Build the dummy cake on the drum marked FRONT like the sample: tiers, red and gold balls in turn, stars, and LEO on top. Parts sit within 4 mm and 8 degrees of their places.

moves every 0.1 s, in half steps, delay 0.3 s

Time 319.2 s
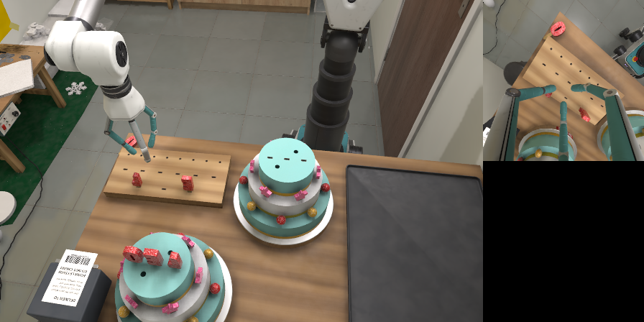C553 R429673393499600501600501498037t500475699i522513700m479512700e429587481

B463457500
B467462500
B474471500
B483482500
B493493500
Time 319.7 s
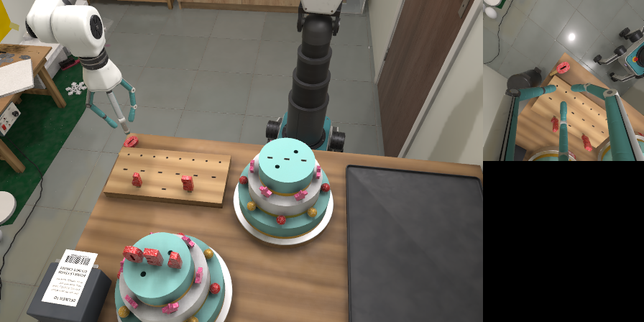C553 R412674416500600500600500498037t500475699i522513700m479512700e413588504

hold
hold
hold
hold
hold
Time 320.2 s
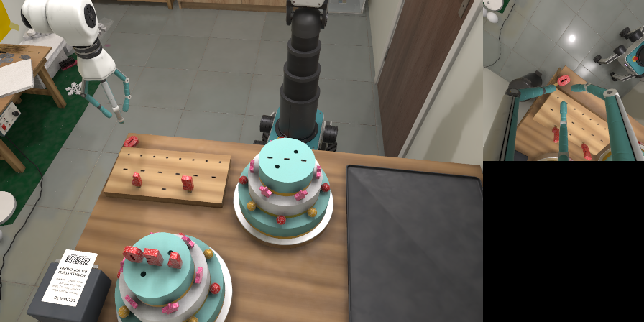C553 R406674425500600500600500498037t500475699i522513700m479512700e407587513

hold
hold
hold
hold
hold
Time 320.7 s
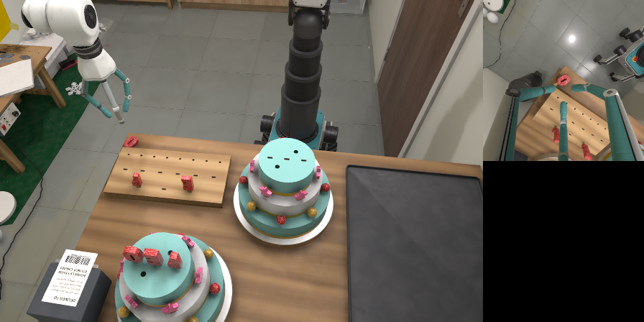C553 R406674425500600501600500498037t500475699i522513700m479512700e406587514

R506522508498500502500t500494500i505503500m495503500
R510550514494500506500
R512582518492500508500i504502500
R510598516490500510500
R508596510492500508500
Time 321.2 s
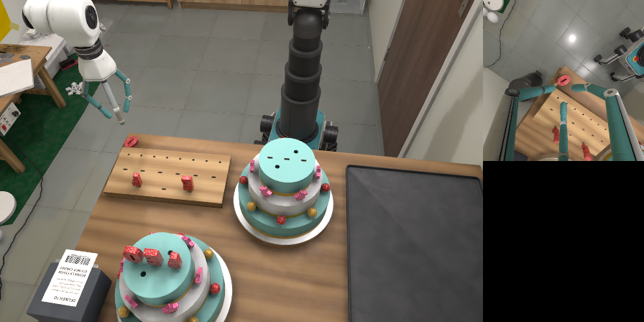C553 R407675426500600500600500498043t500472699i524514700m476514700e406588514

R506580506494500506500
R504548502
hold
hold
hold
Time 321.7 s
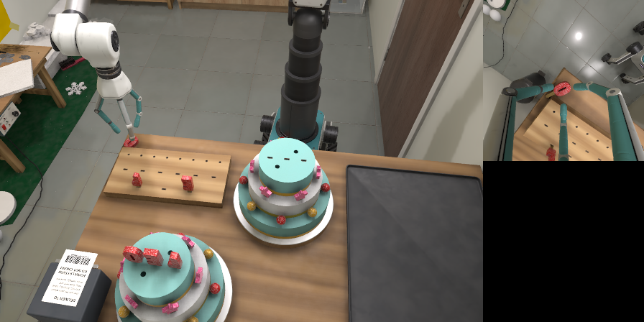C553 R408694427494600495600506498048t500469699i526515700m474515700e405593516

R502498502
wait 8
R502506500498498500500
R502516498
R502526498500496500500
R502528498
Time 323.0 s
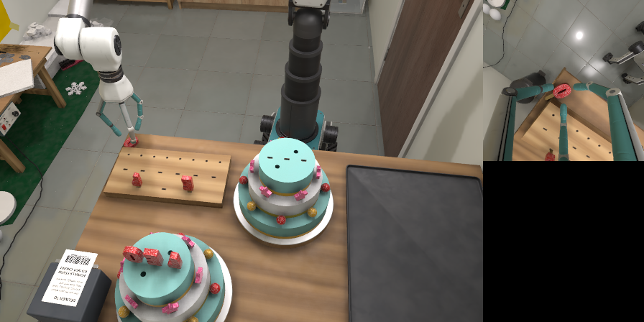C553 R407696428494600494600506497048t500469699i526515700m474515700e405594516

R502524500
R502518500
hold
hold
hold
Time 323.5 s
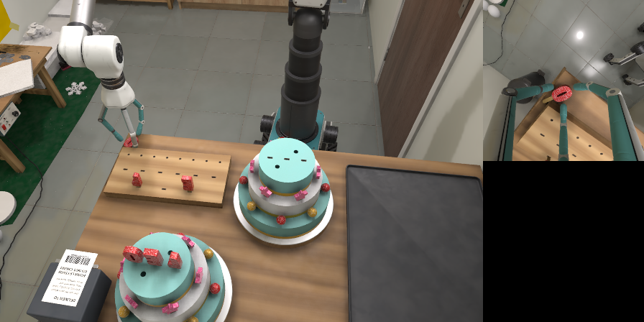C553 R407701427494600494600506499048t500469699i526515700m474515700e406596515

hold
Rt500505500i495497500m504497500
Rt500511500i490494500m509494500
Rt500512500i489494500m510493500
Rt500502500i497498499m503498499
Rt500504498i493496497m507495497
Rt500507497i490494496m511494496
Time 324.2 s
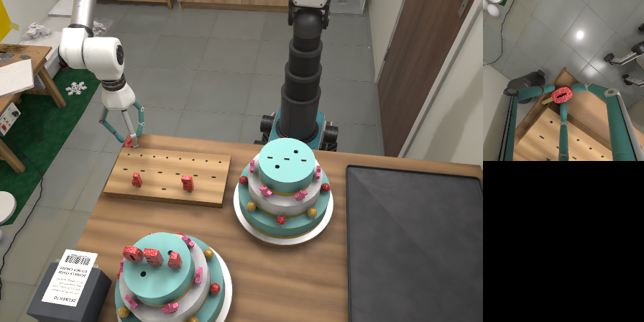C553 R407702427494600494600506499042t500472699i524514700m477514700e406597515

R502494502m510495497
R502486502
R504472502e500488502
R508456500498498502500
R524440494494484504500t500505499
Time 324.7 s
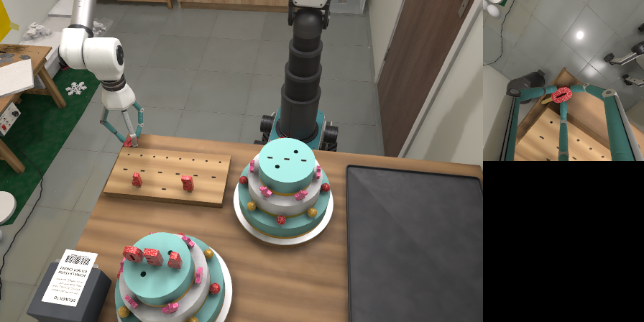C553 R407702427494600494600506499032t500477699i519511699m481511699e406597514

R550428484488462506500t500504499i492496498m507496498
R574424477480438510500t500502499i494497498m505498498
R586426473474418516500
R590432473470406524500t500504499i493496498m506498498
R592436471470402530500t500506499m506495498
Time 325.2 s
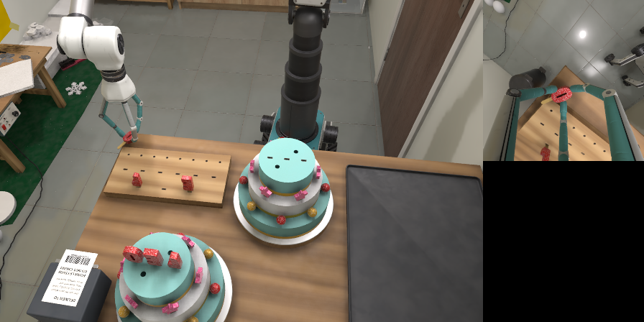C553 R409695426493599492600507504031t500478699i519511699m481511699e405593517

R594440471470402536500m506493498
R594442469470404540500i499499500m506492498
R594444469470406546500t500507498i497498499m508491497
R596446469470408552500t500508498
R598446467469410558500m506491498e506474488
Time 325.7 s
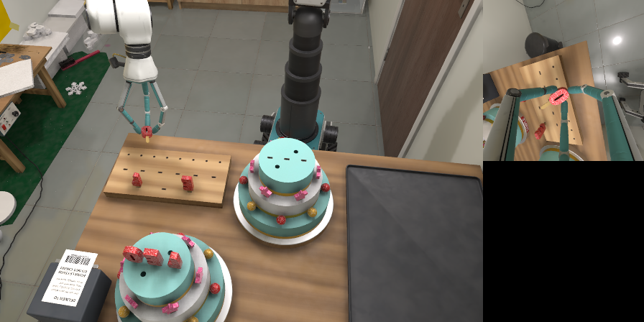C553 R426681419491595469579526556027t500478698i514508698m483512698e404591523

R598448467471414562500
R596448467471418568500
R596450467471422572500
R598450465471426576500i498499500m507491497
R598452465473430580500t500505499i500500501m506492498e527470426
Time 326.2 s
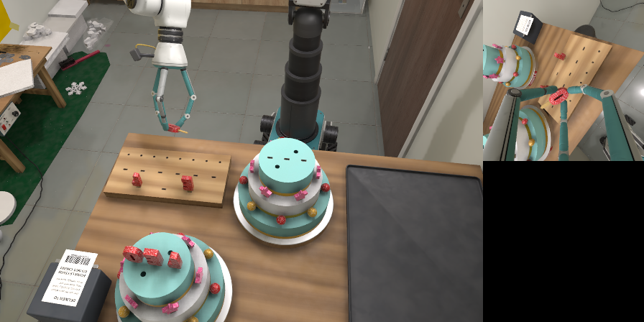C553 R446668409489580440508560579025t500479698i514508698m483510699e405587522

R600452463473436584500i501501501m505493498e533468414
R598454463471440588500t500504499i501500500e545466402
R598454461471446592500i497498499m505495498e555464392
R598454461471450594500t500503500i499499500m503497499
R598464465475460582500t500502500i501501500e595430375
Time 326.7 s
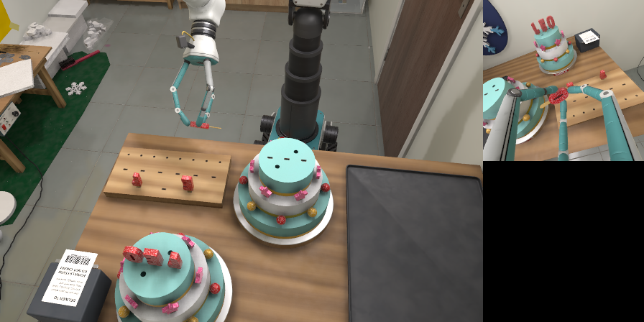C553 R466657400488560421437557553025t500479698i515508699m483510699e409581508

R574474475481472560500t500503500i501501500m503496499e643362377
R548480484488484542500t500505499i498499499m504495499e677326392
R524482488492492532500t500504499i499499500m503496499e691334416
R514482492494496528500i499499500e673378440
R514484490494496526500m504494498e644420455
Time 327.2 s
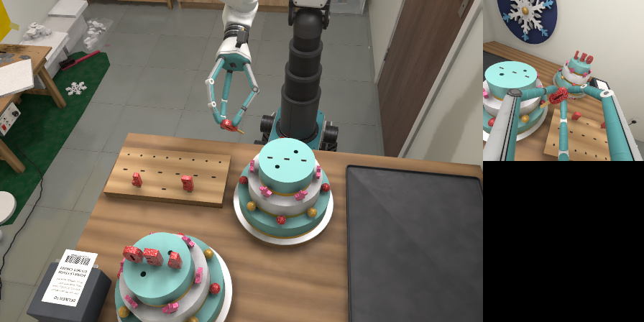C553 R485648392488536408403514518026t500478699i515509698m483510699e426568483

R518486490494494526500m504495498e614452465
R522488490494494524500t500503499m503496498e592474471
R530486488492492530500e590486469
R552480476486490552500i501501500e622498455
R578474463481486572500i499500499m503496499e654510447
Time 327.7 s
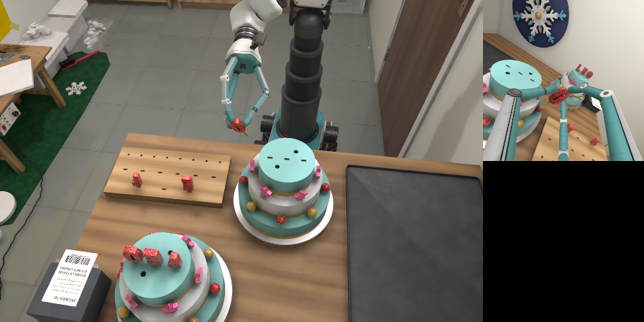C553 R489645389487529405401496512026t500479699i515508698m483510699e460544469

R594474451481488572500e656520451
R590480447485492556500e622522465
R560498455492496534500e560532473
R530514464i501500500m504495499e518536476
R510516478t500504499i499499500
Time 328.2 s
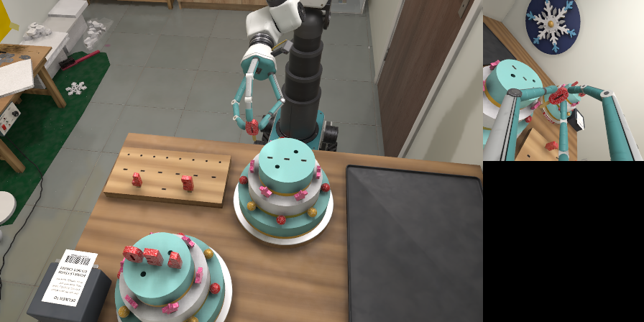C553 R500640383487515402409460506026t500479699i514508698m482511699e486543461

hold
R504502498t500503499i499500500
Ri501501500m503495498
Rt500504499i500499500m504495498
Rt500505499i497498499m505494498
